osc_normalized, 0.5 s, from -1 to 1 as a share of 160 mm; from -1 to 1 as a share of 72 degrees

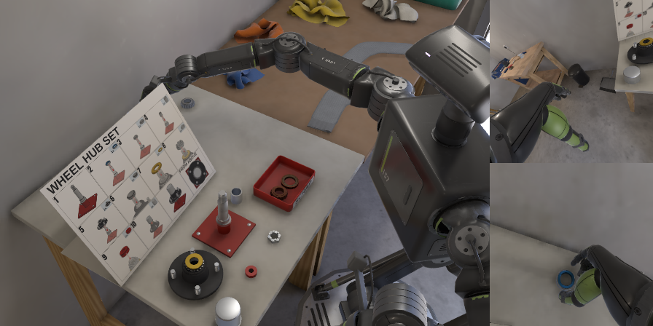R 646 -534 38, 22 21 -95, 65 -76 -1, 39, tips 15 10 124, 15 84 125, 7 43 74, -10 40 66, -22 39 60. L 401 360 224, 0 0 -100, -100 0 0, 96, tips 15 12 123, 21 -106 124, 4 -106 125, -13 -107 122, -28 -104 102. Base. Camera 539 612 989, -11 -68 -72, -99 16 0

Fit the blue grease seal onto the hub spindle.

[0.009, -0.002, -0.013, 0.008, 0.001, 0.001, 0.18, 0.000, 0.000, 0.000, 0.000, 0.000, 0.000, 0.000, 0.000, 0.000, 0.000, 0.000, 0.000, 0.000, 0.000, 0.000, -0.003, 0.001, 0.001, 0.000, 0.000, 0.000, -1.00, 0.000, 0.000, 0.000, 0.000, 0.000, 0.000, 0.000, 0.000, 0.000, 0.000, 0.000, 0.000, 0.000, 0.000, 0.000, 0.000, 0.000, 0.000]
